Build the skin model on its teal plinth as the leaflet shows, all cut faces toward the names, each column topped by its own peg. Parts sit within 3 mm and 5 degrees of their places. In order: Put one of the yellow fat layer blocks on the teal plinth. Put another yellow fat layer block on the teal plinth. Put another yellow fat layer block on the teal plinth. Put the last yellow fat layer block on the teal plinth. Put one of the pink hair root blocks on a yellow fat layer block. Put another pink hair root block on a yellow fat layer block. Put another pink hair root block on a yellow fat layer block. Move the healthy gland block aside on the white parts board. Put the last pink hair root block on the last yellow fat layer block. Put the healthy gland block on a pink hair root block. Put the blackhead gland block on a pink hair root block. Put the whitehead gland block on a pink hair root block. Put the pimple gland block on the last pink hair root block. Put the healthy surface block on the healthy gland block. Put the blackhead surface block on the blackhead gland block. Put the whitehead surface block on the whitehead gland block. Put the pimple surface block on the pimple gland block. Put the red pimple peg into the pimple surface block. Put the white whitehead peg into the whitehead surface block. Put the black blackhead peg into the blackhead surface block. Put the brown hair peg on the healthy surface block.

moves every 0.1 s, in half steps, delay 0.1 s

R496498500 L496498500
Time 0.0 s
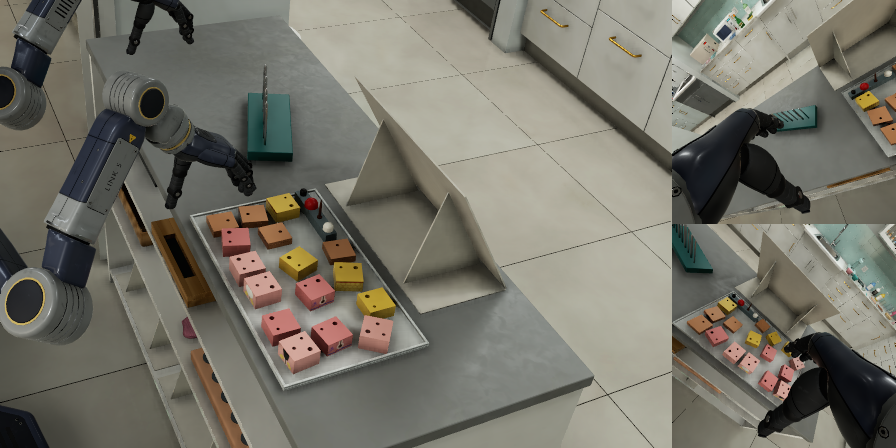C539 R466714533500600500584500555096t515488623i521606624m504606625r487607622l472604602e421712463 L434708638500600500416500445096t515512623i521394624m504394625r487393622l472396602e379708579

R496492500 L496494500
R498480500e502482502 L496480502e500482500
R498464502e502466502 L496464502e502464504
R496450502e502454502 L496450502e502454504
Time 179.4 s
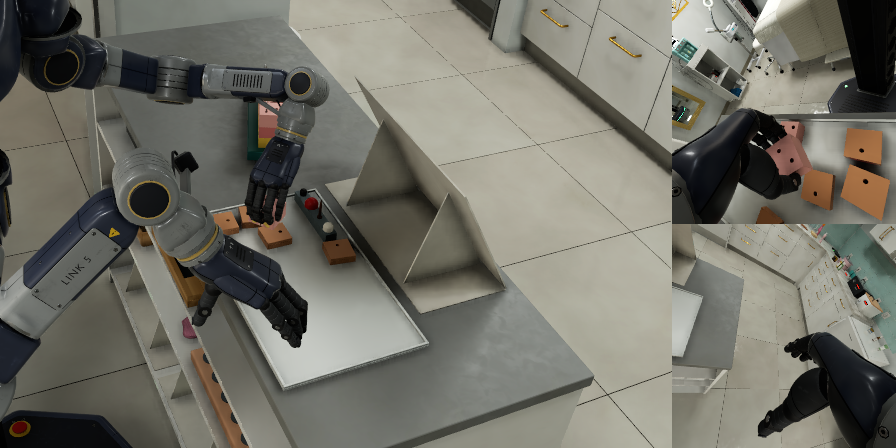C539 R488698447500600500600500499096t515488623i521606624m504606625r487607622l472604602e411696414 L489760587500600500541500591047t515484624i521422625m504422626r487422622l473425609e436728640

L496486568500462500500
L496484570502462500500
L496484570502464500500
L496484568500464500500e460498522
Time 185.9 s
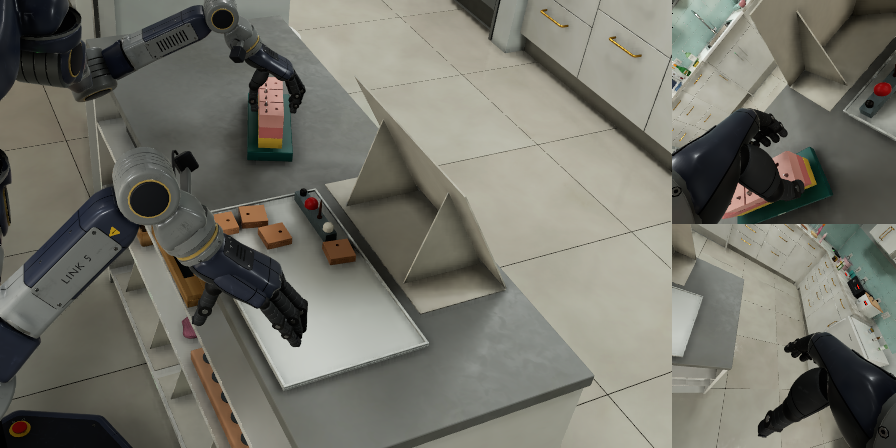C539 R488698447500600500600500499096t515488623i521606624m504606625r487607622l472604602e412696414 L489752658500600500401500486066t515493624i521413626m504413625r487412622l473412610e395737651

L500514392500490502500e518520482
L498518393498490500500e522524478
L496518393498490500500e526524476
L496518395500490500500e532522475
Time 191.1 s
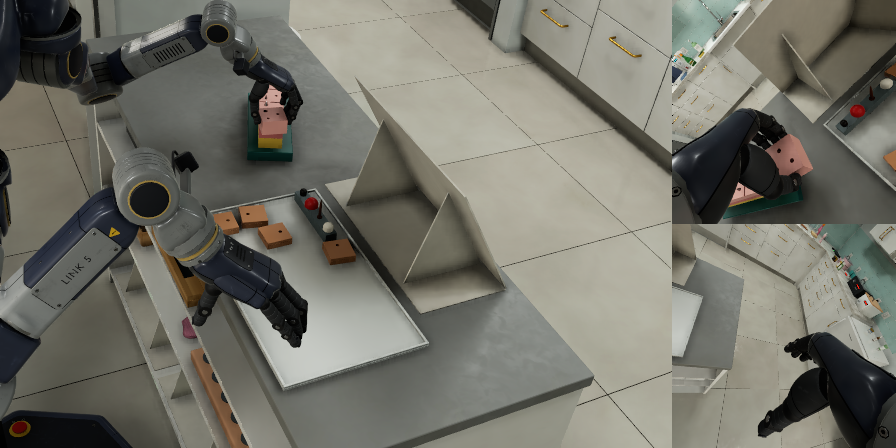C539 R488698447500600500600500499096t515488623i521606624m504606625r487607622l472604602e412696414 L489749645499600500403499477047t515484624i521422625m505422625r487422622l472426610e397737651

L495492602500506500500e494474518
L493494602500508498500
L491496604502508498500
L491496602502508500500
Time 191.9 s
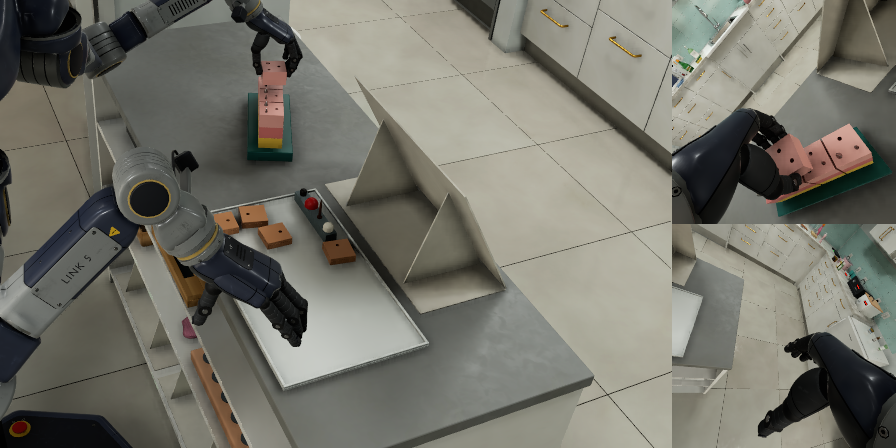C539 R488698447500600500600500499096t515488623i521606624m504606625r487607622l472604602e412696414 L487746692499600499401499489047t515484624i521422625m505422625r487422622l472426610e399724659

L491504576502506500500
L493508560502504500500
L495512534
L497510514
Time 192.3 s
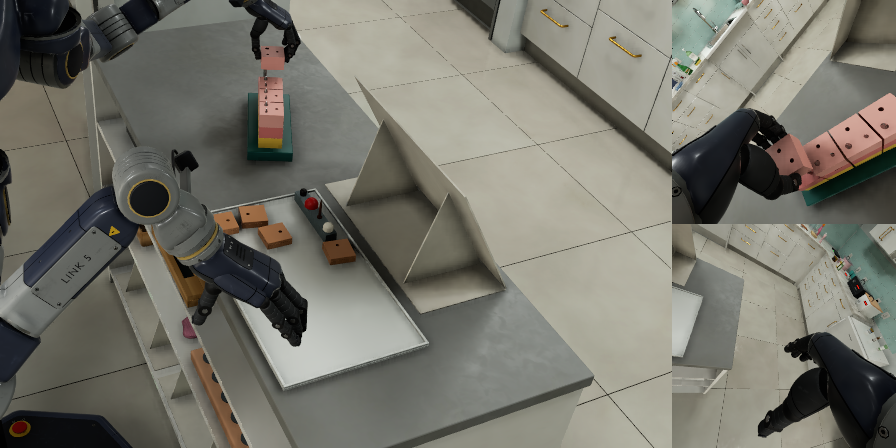C539 R488698448500600500600500499096t515488623i521606624m504606625r487607622l472604602e412696414 L486747709500600499400500493047t515484624i521422625m505422625r487422622l472426610e405717661

L496506502
hold
hold
hold
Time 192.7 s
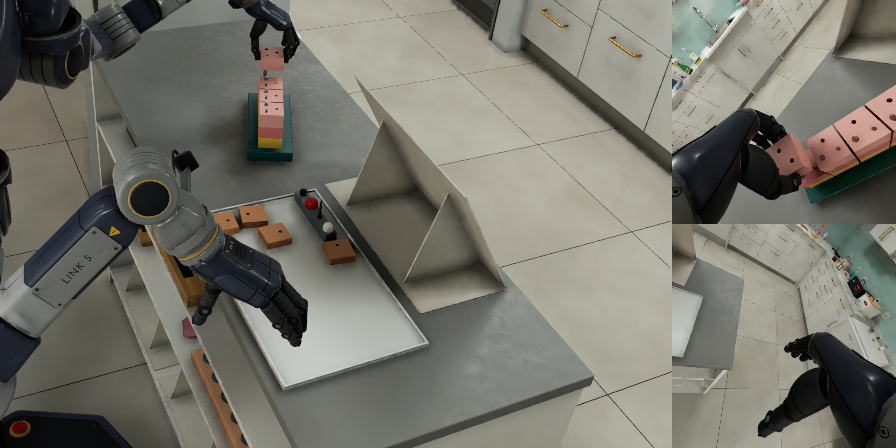C539 R488698448500600500600500499096t515488623i521606624m504606625r487607622l472604602e412696414 L486749711500600500400500493047t515484624i521422625m505422625r487422622l472426610e405717661

L498498498500502500500
hold
L498502498500504500500t501483497m499505499
L496508498500506502500
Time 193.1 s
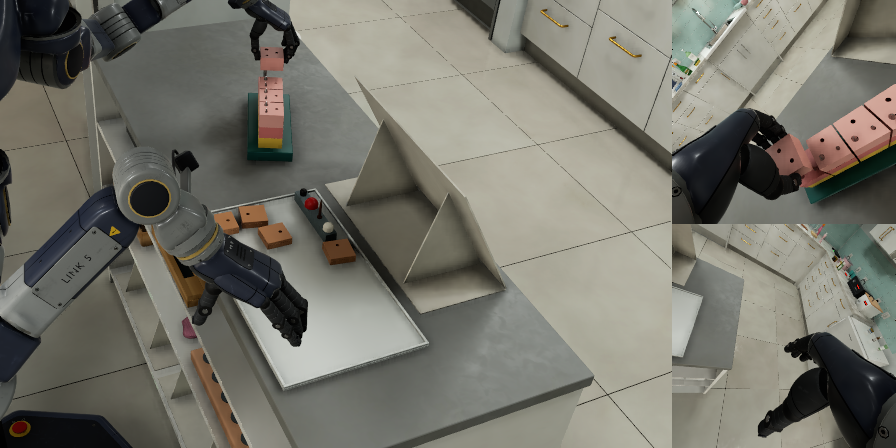C539 R488698448500600500600500499096t515488623i521606624m504606625r487607622l472604602e412696414 L486749711500600500400500494047t515484624i521422625m504422625r487422622l472426610e405717661

L496512498
L498516498
L498532498
L498546498
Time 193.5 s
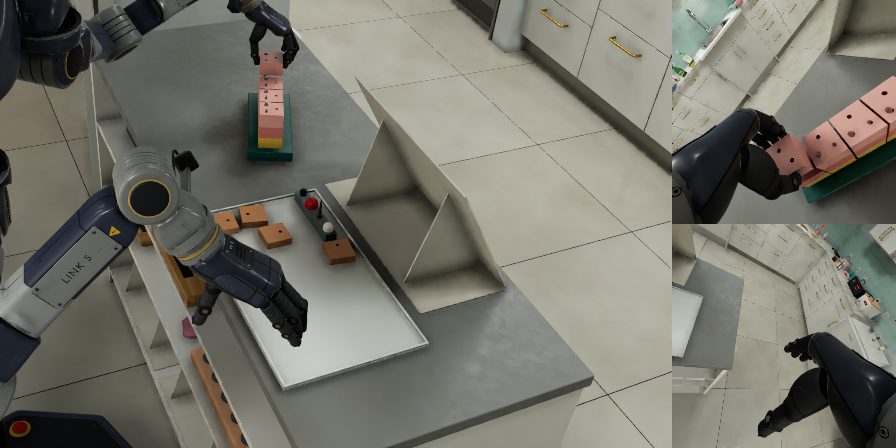C539 R488698448500600500600500499096t515488623i521606624m504606625r487607622l472604602e412696414 L485753710499600499400499497047t516484624i521422625m504422625r487422622l472426610e406717661

L498542498
L498526498
L498510498
hold
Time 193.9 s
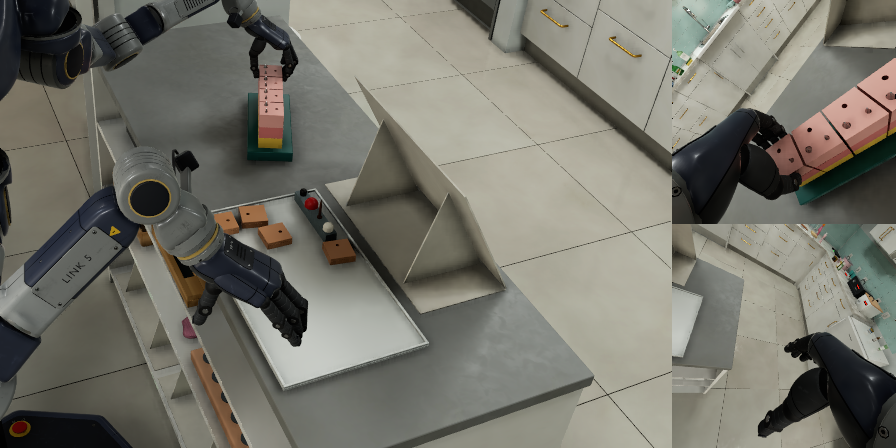C539 R488698448500600500600500499096t515488623i521606624m504606625r487607622l472604602e412696414 L485761710499600499400499497047t516484624i521422625m503422625r487423622l472426610e406721659

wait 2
Lt500488498i500507499m500504499
L498498500t500496500i500502500m500501500r500501500
Lt500501500i500499500m500499500r500499500l500499500
L498496500t500502500i500498500m500498500r500497500l500497500
Lt500503500i500496500m500496500r500496500l500496500
L498494498t500504500i500496500m500496500r500495500l500495500
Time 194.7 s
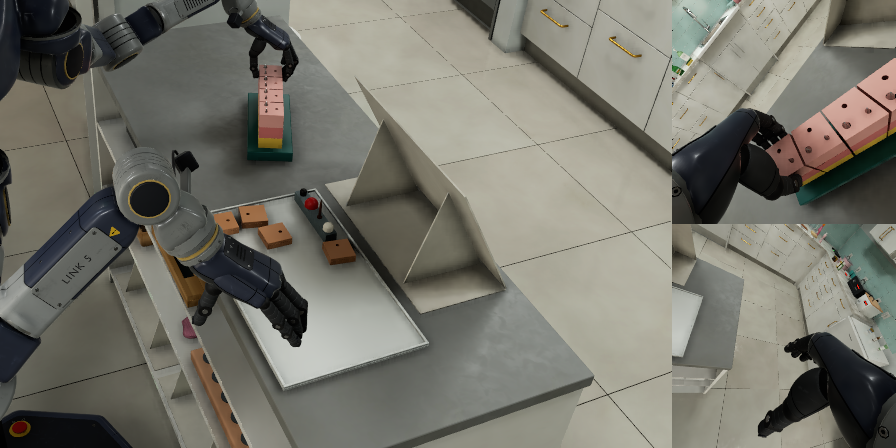C539 R488698447500600500600500499096t515488623i521606624m504606625r487607622l472604602e412696414 L485761710499600499400499497051t516486624i521421625m503421625r487421622l472425610e406721659

L498494498t500507500i500494500m500493500r500493500l501490500
L498492500t500505500
L498474500e497482508
L498454498l500497500
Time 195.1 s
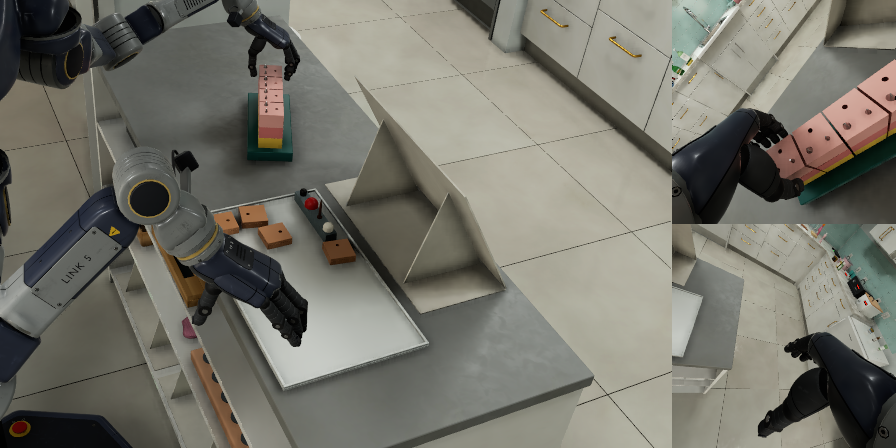C539 R488698447500600500600500499096t515488623i521606624m504606625r487607622l472604602e412696414 L485760711499600500400499497064t515493624i521415625m503414625r487414622l473414610e406721659

L496444498
L496448498
L498466500
L498488500m501500500
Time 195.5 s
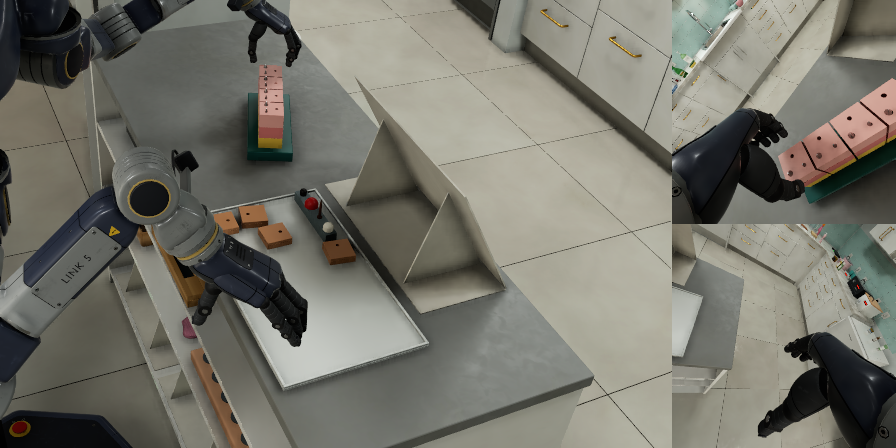C539 R488698447500600500600500499096t515488623i521606624m504606625r487607622l472604602e412696414 L485750710499600500400499497065t515493624i521414625m503413625r487413622l473411609e406716661

hold
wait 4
L498498498
hold
hold
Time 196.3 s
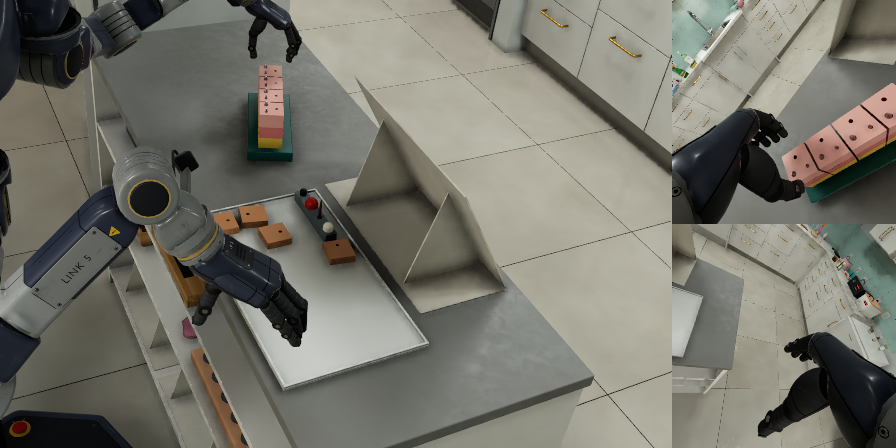C539 R488698447500600500600500499096t515488623i521606624m504606625r487607622l472604602e412696414 L485749710499600499400499497065t515493624i521414625m504413625r487413622l473411609e406715662

L496498498
Lt500502500i500496500m500499500r500501500
Lt499508501i501490501m500494501r500516496l501507501
Lt500514500i501488501m501487501r501539479l504531497
Lt500515499i502486499m502484500r502541459l507549475
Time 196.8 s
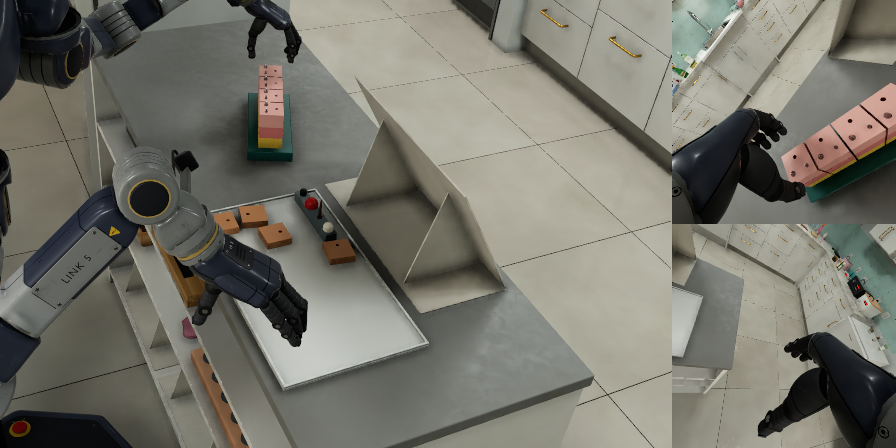C539 R488698447500600500600500499096t515488623i521606624m504606625r487607622l472604602e412696414 L485748710499600500400499497077t515499625i522406626m504409626r487424619l473417610e406715662

Lt500511498i501491498m502487499r503528455l505539455
Lr502509470l503516459
Ll500501478
Ll500498493
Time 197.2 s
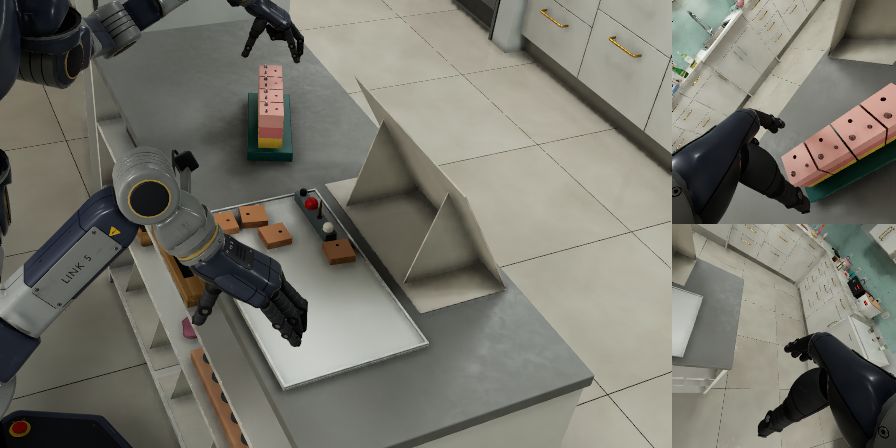C539 R488698447500600500600500499096t515488623i521606624m504606625r487607622l472604602e412696414 L485748710499600500400499497096t515512623i523395625m506394625r490460571l479462566e406716662

L499498494t500496501i500504501m500504500r500499496l500499495
L500500474500498498500t500488502i500512501m500512500l500499497
L503502450500494500500t500488501i500513501m500512500
L503504420500492500500t500487500i501511500m500512500
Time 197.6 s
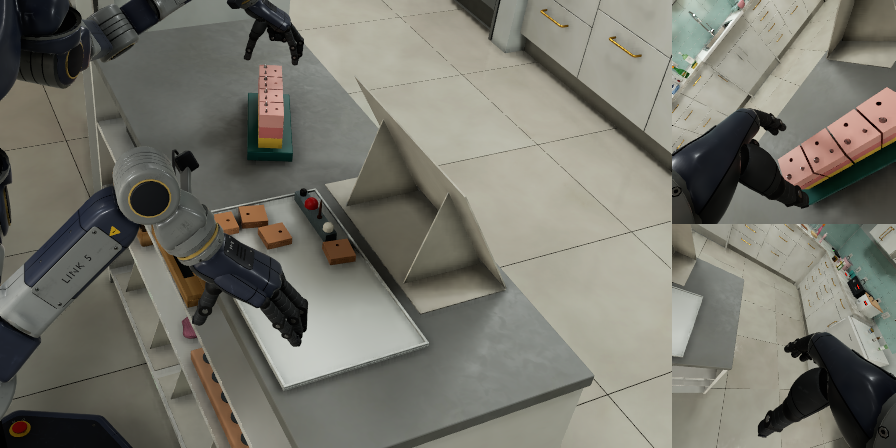C539 R488698448500600500600500499096t515488623i521606624m504606625r487607622l472604602e412696414 L486749707499600500400499495087t515505625i523404626m506402625r490459566l479461560e404717661

L505504398500490500500t500498500i500499500m500501500e463550483
L508504388500490500500t500487500i500505500m500507499r500500498l500500498e468546481
L508504388498490500500t500498500i500499500m500501500r500501500l501500500e480542478
L508504388498490500500t500486500i500505500m500506500r500500499l500500499e488538477
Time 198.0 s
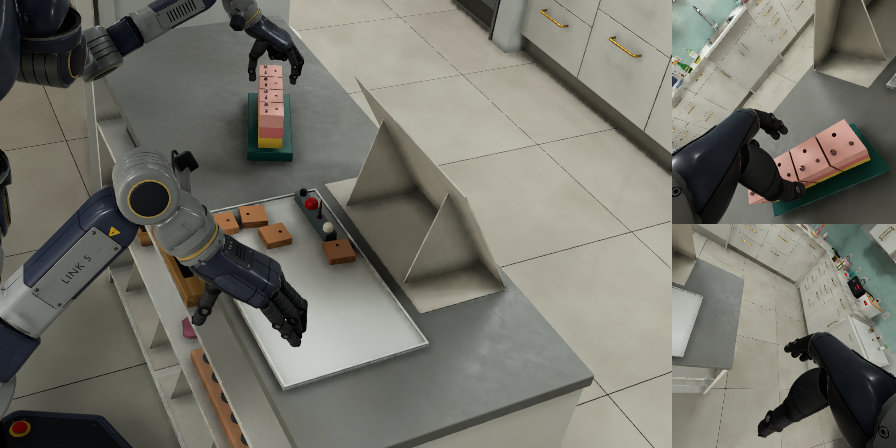C539 R488698447500600500600500499096t515488623i521606624m504606625r487607622l472604602e412696414 L487750685499600500401499488068t515493625i523410626m506410625r490460565l478461559e397728658

L508504388500490500500t500502500i500501500m500502501r500500501l500500501e494534477
L506504388500490500500t500493500i500503500m500505500r500499500l500500499e502532480
L506506388498490500500t500506500m500499500r500500501l500500501e508528481
L508512390498490500500m500499500e514526479
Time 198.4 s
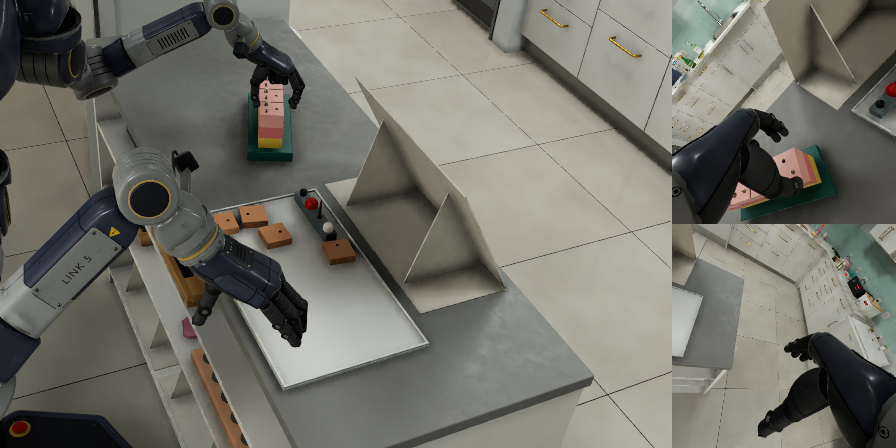C539 R488698447500600500600500499096t515488623i521606624m504606625r487607622l472604602e412696414 L489751661500600500402500480060t515488625i523413626m506414625r490459566l479461559e395736653

L508518392500490500500e520528478
L508526392500488500500e522530474
L508530394500488500500e527528470
L507534396500490500500e529528469
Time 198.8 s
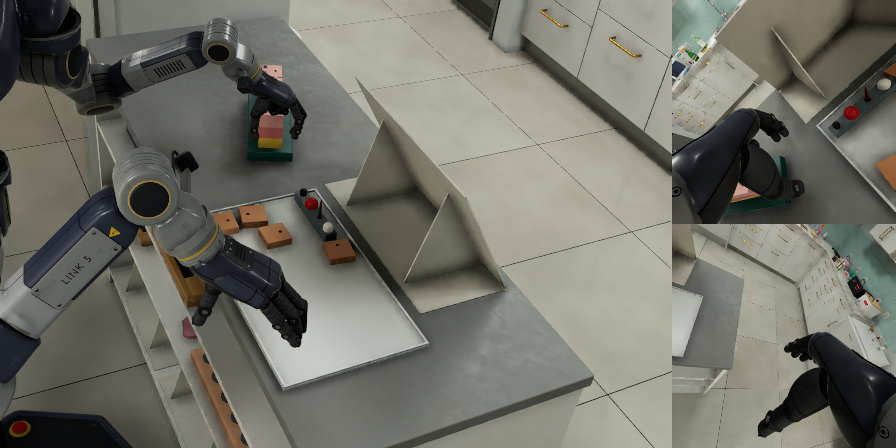C539 R488697447500600500600500499096t515488623i521606624m504606625r487607622l472604602e412696414 L491756637500600500404500472066t515494625i524413626m506413626r490460566l478461560e398742647

L507536396500490500500e533528469
L505536396498490500500e537524467
L505534396498490500500e541520466
L507534396500490500500e548518462
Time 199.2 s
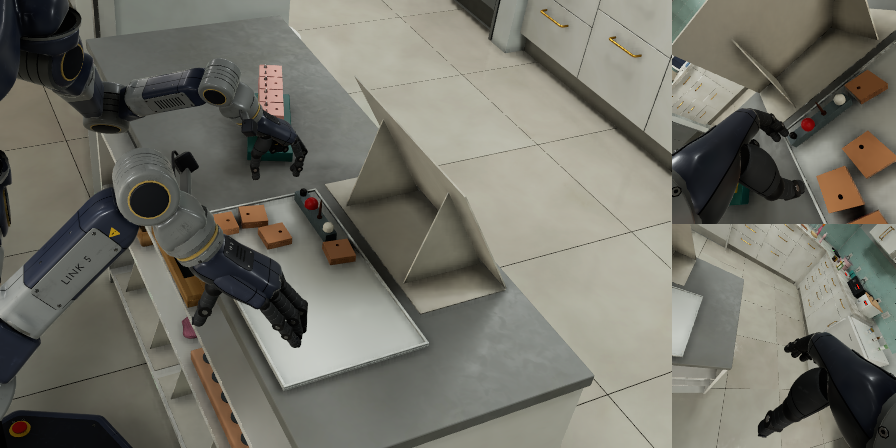C539 R488698447500600500600500499096t515488623i521606624m504606625r487607622l472604602e412696414 L493764614500600500407500464066t515494625i524413626m506413626r490460566l478461560e405748640

L507534400500490500500e550514460
L505528418500492500500e541510466
L501520440500494500500e533506473
L499510470
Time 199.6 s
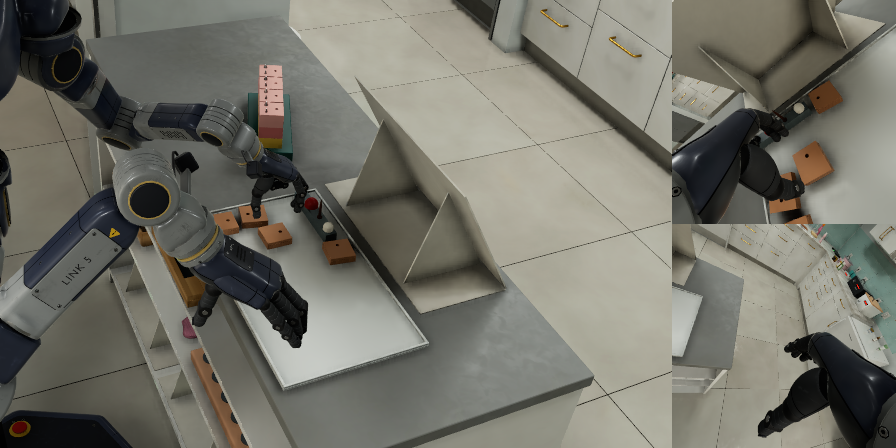C539 R488698447500600500600500499096t515488623i521606624m504606625r487607622l472604602e412696414 L494770595500600500409500458066t515494625i524413626m506413626r490460566l478461560e415751632

L499504492
hold
hold
hold
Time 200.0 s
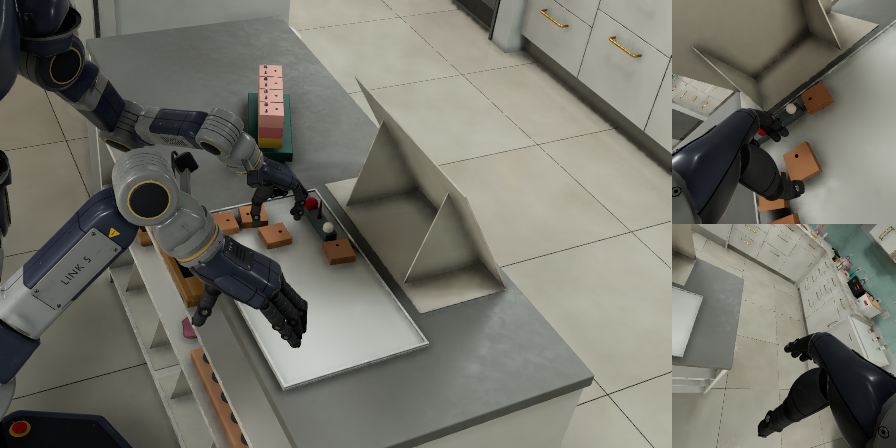C539 R488698447500600500600500499096t515488623i521606624m504606625r487607622l472604602e412696414 L494771592500600500410500457066t515494625i524413626m506413626r490460566l478461560e417752630

hold
hold
L500498504
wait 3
L498512502
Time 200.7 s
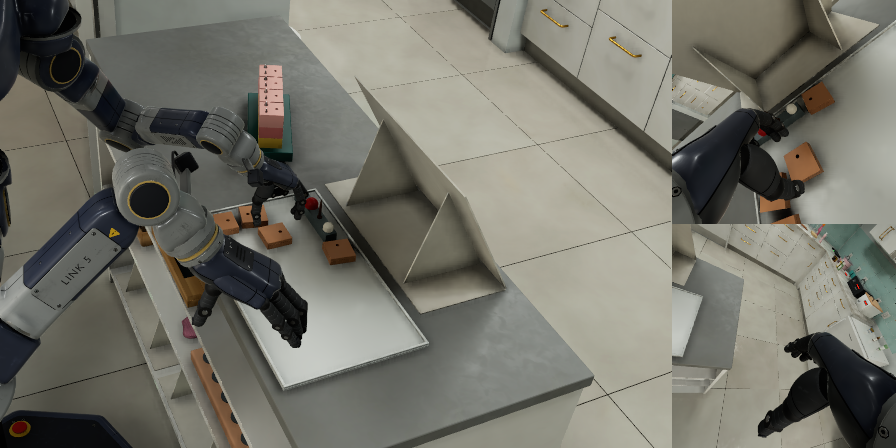C539 R488698447500600500600500499096t515488623i521606624m504606625r487607622l472604602e412696414 L495771592500600500410500457066t515494625i524413626m506413626r490460566l478461560e417752630

L496526502
L496536502
L496540502t500498500i500502500m500504500
L496536502t500490500i500510500m500511500e482510496
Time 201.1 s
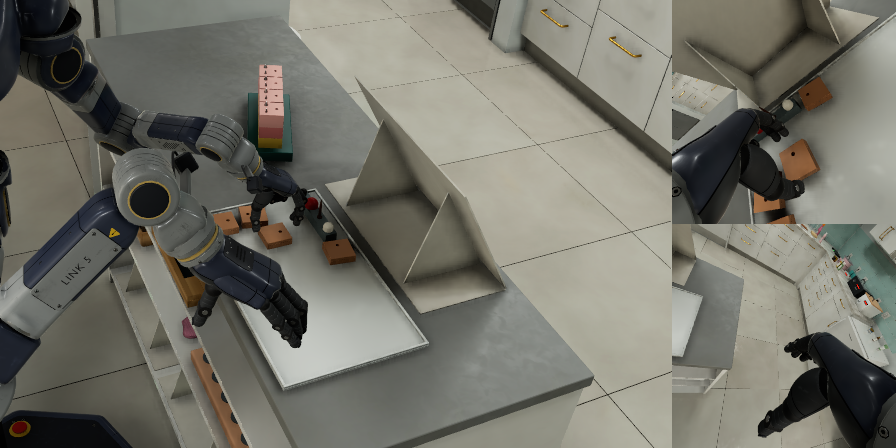C539 R488698447500600500600500499096t515488623i521606624m504606625r487607622l472604602e412696414 L494776593500600500410500457066t515494625i524413626m506413626r490460566l478461560e414753629

L498528502e488506499
L498516502t500491499i500503499m500505499e492502497
L498506502t500502499i500501499e498500498
Lt501491499i500507499m500506499r500500498l501500499
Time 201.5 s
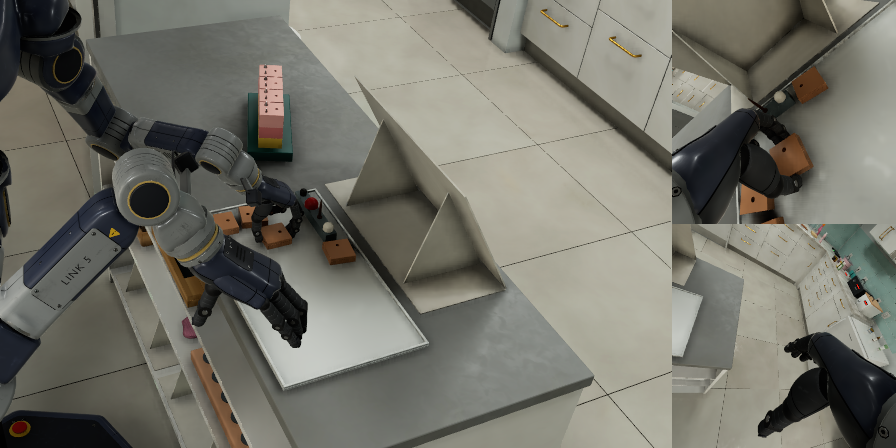C539 R488698447500600500600500499096t515488623i521606624m504606625r487607622l472604602e412696414 L494782593500600500410500457050t515486625i524421626m506422625r490460566l478461560e411755628

Lt501479496i499513498m500512497r500500497l501500497
Lt502469493i499516497m499515496
Lt502470493r500500497l501500497
L498496500t502472494i499515498m499515497r500500497
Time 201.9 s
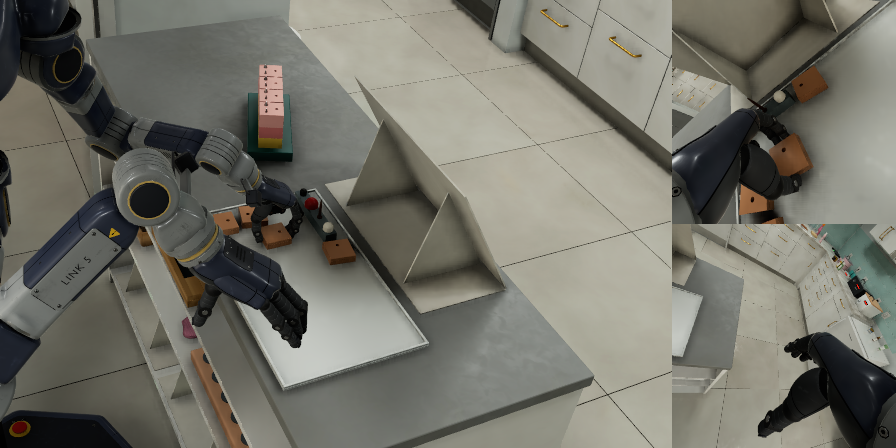C539 R488698447500600500600500499096t515488623i521606624m504606625r487607622l472604602e412696414 L494783593500600500410500457047t515485624i524424625m506424625r490460564l479461557e411755628

L498480502t502475495i499514498m500514497r500500497l500500498
L497462508500500498500t502478496i499512498m500512497r500500497l500500498
L495448532500504498500t501482497i499510499m500509498r500500497l500500498
L493442558500508500500t501487498i499507499m500507498l500499498
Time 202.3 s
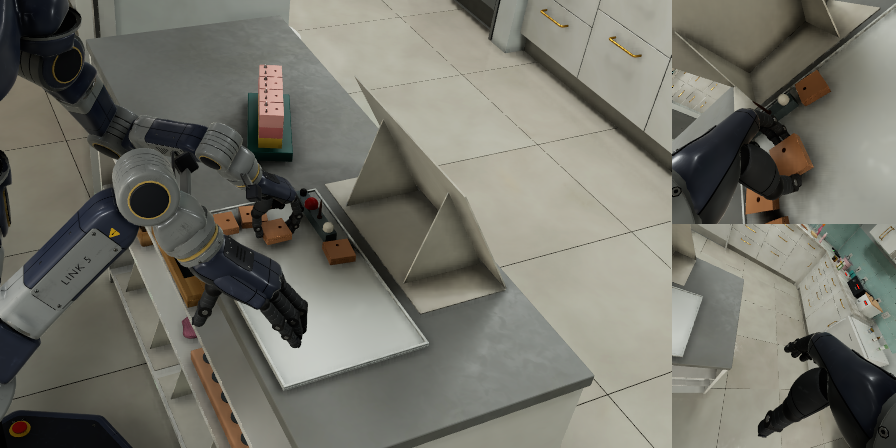C539 R488698447500600500600500499096t515488623i521606624m504606625r487607622l472604602e412696414 L494779593501600500410501457047t515485624i524424625m506424625r491460560l479461555e412754629

L491446581500510500500t500490499i499506499m500505499r500499498l500499498e478476544
L491454594500512500500t500491499i499505499m500504499l500499498e468474547
L491458598500514500500r499499498e464474543
L489458595500514500500t501486499i500506500m500506499r499499499l500499499e464474539
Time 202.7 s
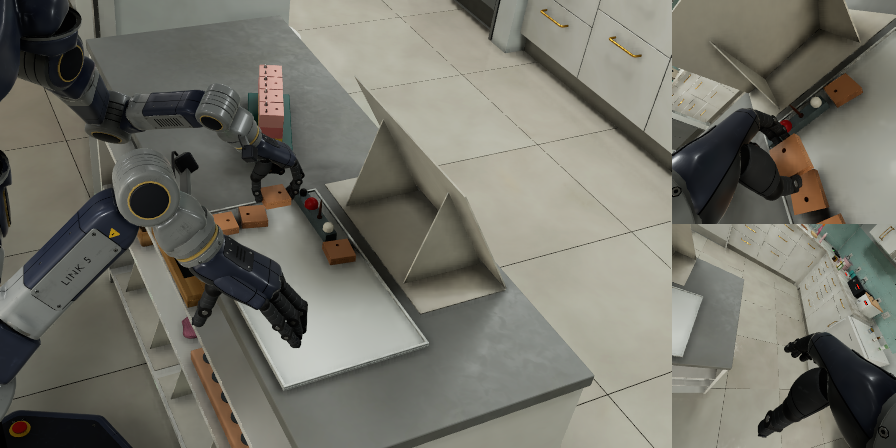C539 R488698447500600500600500499096t515488623i521606624m504606625r487607622l472604602e412696414 L493767609501600500407501464048t515487624i524424625m506424625r491459558l479460552e407750637

L489458595500514500500t501484498i500508499m500507498
L489458595500514500500t501483498m500508498r500498499
L491458596500512500500t501485498
L491458596500512500500t501486499i499507499m499507499e481464534
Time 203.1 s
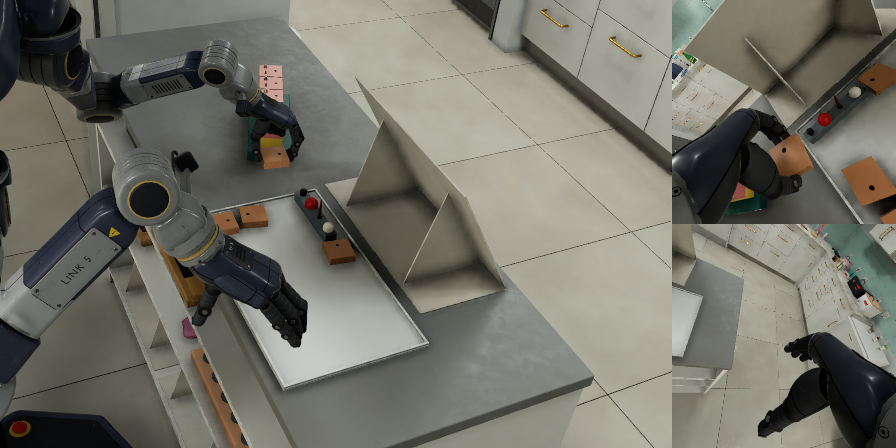C539 R488698447500600500600500499096t515488623i521606624m504606625r487607622l472604602e412696414 L491758630501600500403501474047t515486624i524424626m507424625r490458556l478459551e400744645

L489462597500514500500e481462532
L489468599500514500500t501487499m500506499e484466527
L489476599500512500500t501488498i499506499e488470523
L491482598500512498500t501489498m500505498e492472519
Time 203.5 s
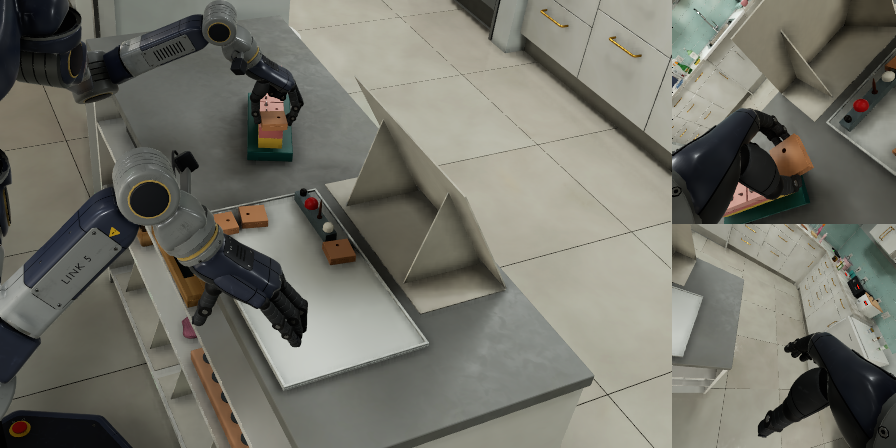C539 R488698447500600500600500499096t515488623i521606624m504606625r487607622l472604602e412696414 L490751651500600500401500484048t515487625i524424626m506424626r490457556l478459551e395737652

L490494585500510498500t501489499i500505499m500505499e495478514
L492504566500508500500t501486499i500506499
L495510536500506500500t501484498i499507499m500506499
L497512510t501483498i499508499m499507498
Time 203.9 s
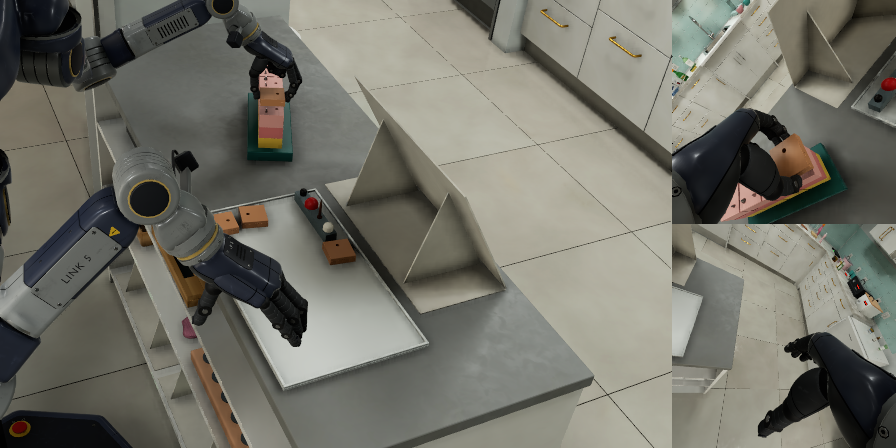C539 R488698447500600500600500499096t515488623i521606624m504606625r487607622l472604602e412696414 L488749669501600499400500492048t515487624i524424625m507424626r490457556l478459551e394732655

Lt501485498
Lt501486498i499507499
L498498500
Lt501487499m500506499
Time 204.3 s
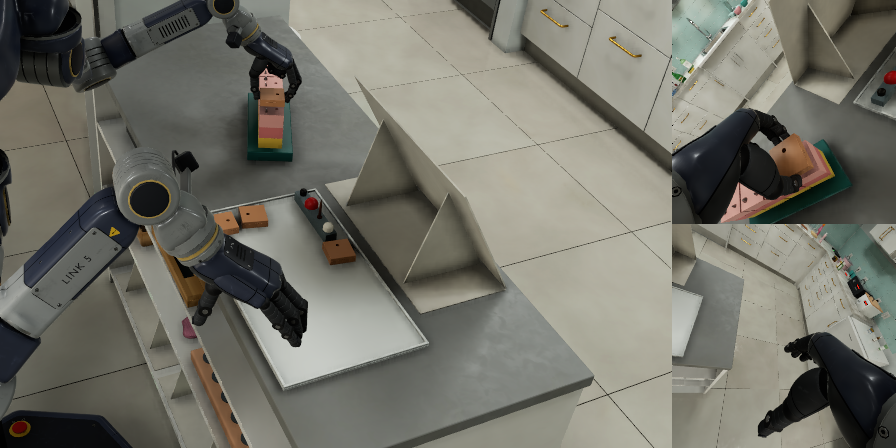C539 R488698447500600500600500499096t515488623i521606624m504606625r487607622l472604602e412696414 L488751671501600499400501493048t515486624i523424625m506424625r490457556l478459551e394733655

L498500500i500507499
L500504498502502500500t501486498
L500510498502504500500
L498516500
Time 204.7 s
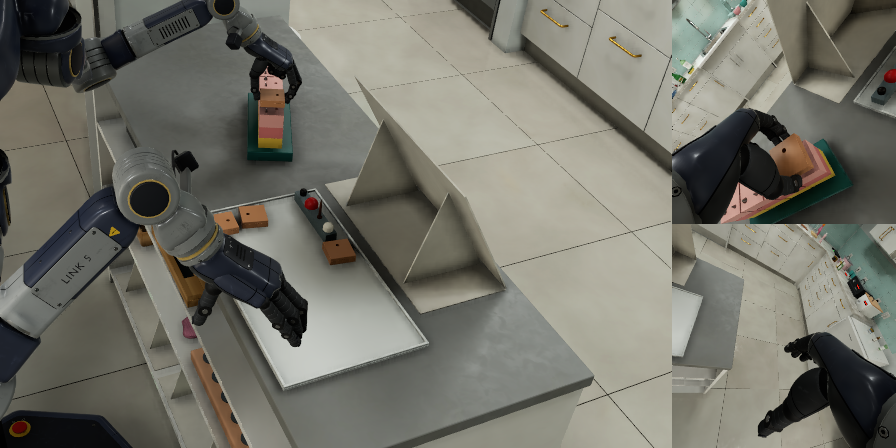C539 R488698447500600500600500499096t515488623i521606624m504606625r487607622l472604602e412696414 L488752671500600500400500494048t515486625i524424625m506424626r490457556l478459551e394733655

L498518500t501487498
L498516500
L498514500
L498508500
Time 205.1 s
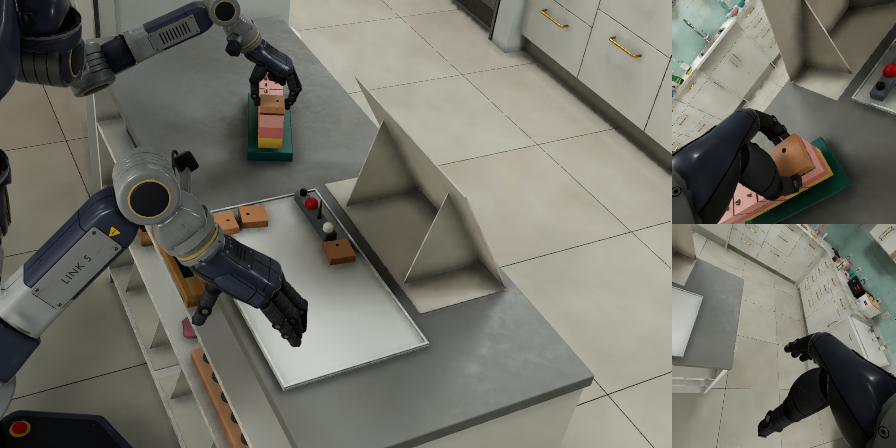C539 R488698447500600500600500499096t515488623i521606624m504606625r487607622l472604602e412696414 L488756671500600500400500495048t515486624i524424625m506424626r490457556l478459551e393735653

hold
Lt501486498
hold
Lt500489499i499506499m500505499
Lt500496500i500502500m500502500
L498498500t500501500i500499500m500499500
Lt500502500i500498500m500498500
L498496500t500503500i500497500m500496500
Lt500504500i500496500m500496500
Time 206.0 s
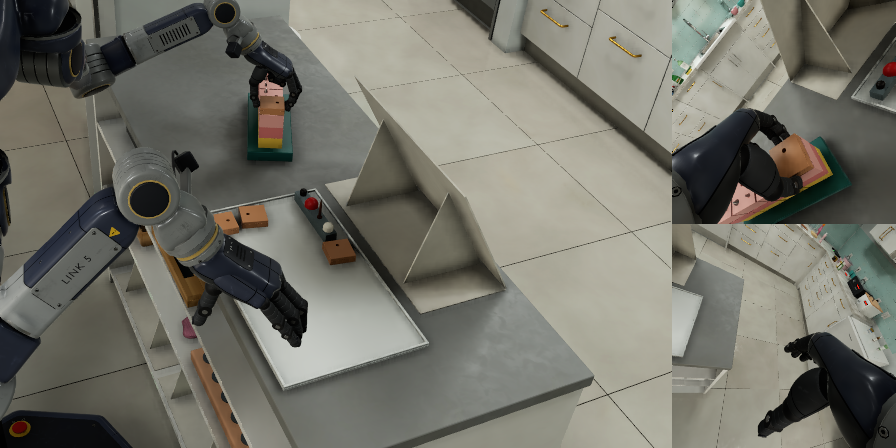C539 R488698447500600500600500499096t515488623i521606624m504606625r487607622l472604602e412696414 L488756671500600500400500495052t515489624i524422625m506422626r490457556l478459551e393735653

L498496500t500506500i500491500m500491500r500502504l500500503
L498496500t500504500i500493500r500501504l500501503
L498492498t500502500r500502507l501502506
L497478494
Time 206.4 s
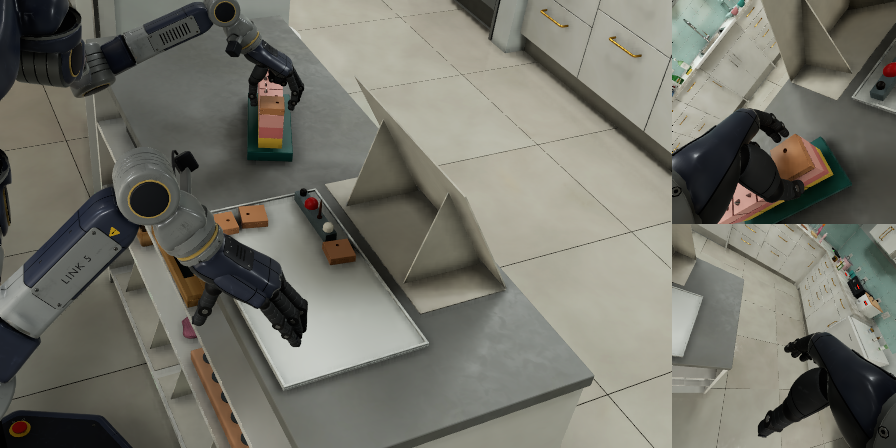C539 R488698447500600500600500499096t515488623i521606624m504606625r487607622l472604602e412696414 L488755671500600500400500495065t515494624i524414626m506413626r490459560l478459554e394735653

L497464488500504500500i500499500r500501505l500500503
L495468471500516500500r500500502l500500502
L494482453500530500500r500500502e501490506
L493494443500536500500
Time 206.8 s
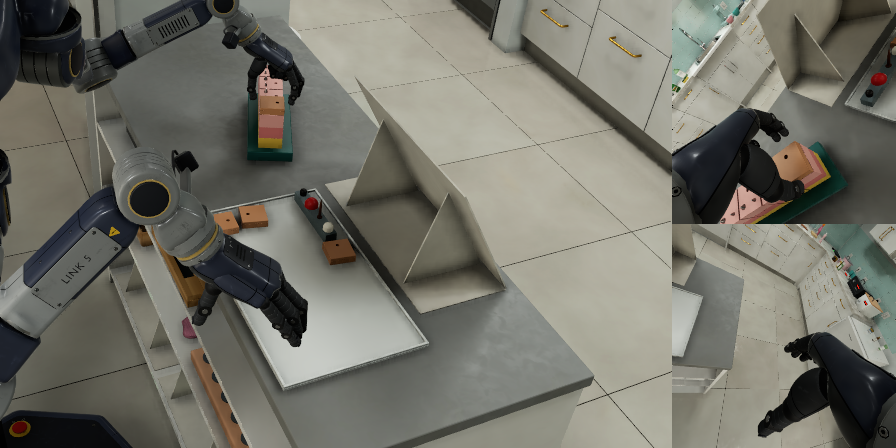C539 R488698447500600500600500499096t515488623i521606624m504606625r487607622l472604602e412696414 L488750666500600500400500503066t515494624i524413626m506413626r490460565l478460558e394733655

L494500437500538500500l500500501
L494506435498538502500
L494510435498538502500
L492514437500538500500
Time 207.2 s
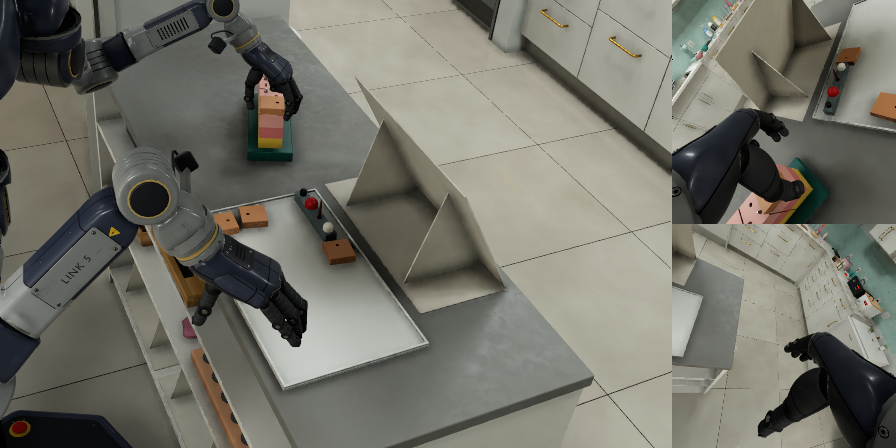C539 R488698447500600500600500499096t515488623i521606624m504606625r487607622l472604602e412696414 L487750653500600500405500531067t515494624i524413626m506413626r490460566l478461559e395733654

L492518439500536500500e505508494
L493524441500536500500e509508495
L493526441500538500500e511510493
L493528441498538500500
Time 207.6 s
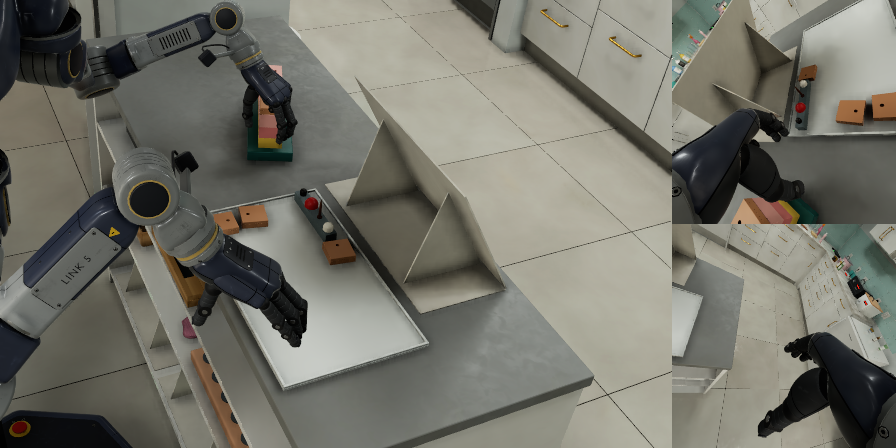C539 R488698447500600500600500499096t515488623i521606624m504606625r487607622l472604602e412696414 L486755640500600501417500556067t515494624i524413626m506413626r490460566l478461559e396736653

L493528441498538500500
L493528441500538500500
L493528441500536500500
L493528441500536500500
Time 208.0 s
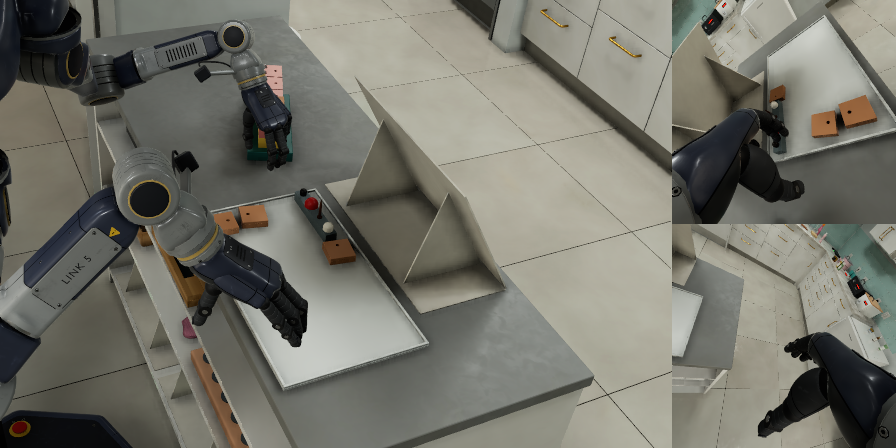C539 R488698447500600500600500499096t515488623i521606624m504606625r487607622l472604602e412696414 L485761627500600501437500578067t515494624i524413626m506413626r490460566l478461559e399738650

L493528443500538502500e523502494
L493528443498538500500e524500496
L493528443498536500500
L493526447500532500500
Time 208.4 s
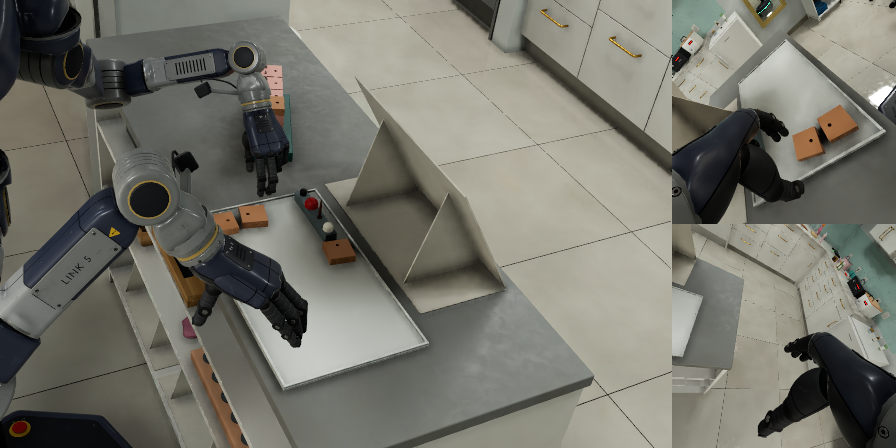C539 R488698447500600500600500499096t515488623i521606624m504606625r487607622l472604602e412696414 L484767616500600500458500591067t515494624i524413626m506413626r490460566l478461559e404739649

L494522455500528500500
L496512476500516500500
L497502494500506500500
hold
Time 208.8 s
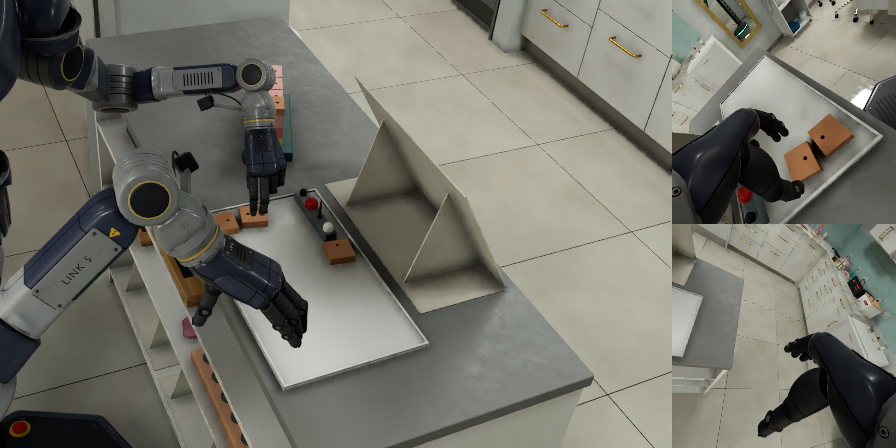C539 R488698447500600500600500499096t515488623i521606624m504606625r487607622l472604602e412696414 L483772606500600500477500597067t515494624i524413626m506413626r490460566l478461559e408741647

hold
L500512502t500499500m500501499
L500526500498498500500t500494500i500502500m500503499r500500499l501500499
L498536500t500499500i500499500m500501500r499500500l501500500
